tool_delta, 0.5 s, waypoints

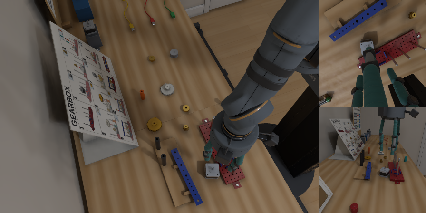R 141 727 241, 0 100 0, -55 0 83, 64. Base. Camera 868, -4 87 49, 100 5 0

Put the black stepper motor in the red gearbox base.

R511498542500501511512 B500500500
